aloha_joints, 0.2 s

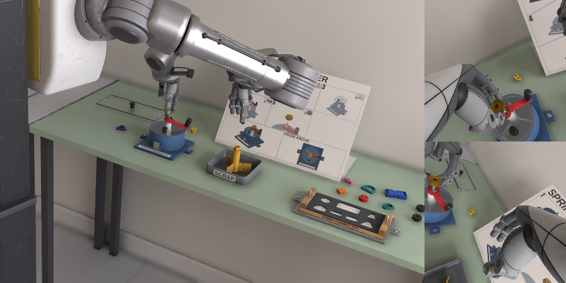R joints 51 52 -69 101 60 -41 11, 656 -159 143, 0 0 -100, 62 78 0, 50, tips 13 17 134, 26 84 136, 7 83 135, -11 44 71. L joints 62 26 -76 98 -149 100 -67, 550 24 124, 0 -2 -100, -86 -52 1, 21, tips 15 -31 134, 26 -68 135, 7 -69 135, -11 -47 60. Torso joints 846. Base. Camera -844 -1128 930, 73 51 -45, 61 -78 11
[1.081, 0.448, -1.322, 1.714, -2.596, 1.739, -1.165, 0.21, 0.015, -0.031, 0.134, 0.026, -0.068, 0.135, 0.007, -0.069, 0.135, -0.011, -0.047, 0.060, 0.883, 0.900, -1.207, 1.761, 1.041, -0.714, 0.195, 0.48, 0.013, 0.017, 0.134, 0.026, 0.084, 0.136, 0.007, 0.083, 0.135, -0.011, 0.044, 0.071, 0.846, 0.000, 0.000, 0.000]

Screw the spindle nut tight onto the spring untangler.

[1.092, 0.445, -1.358, 1.695, -2.584, 1.708, -1.141, 0.06, 0.016, -0.055, 0.125, 0.023, -0.055, 0.131, 0.006, -0.060, 0.130, -0.011, -0.046, 0.060, 0.882, 0.900, -1.207, 1.760, 1.041, -0.713, 0.194, 0.49, 0.014, 0.018, 0.134, 0.026, 0.084, 0.136, 0.007, 0.083, 0.135, -0.011, 0.044, 0.071, 0.847, 0.000, 0.000, 0.000]
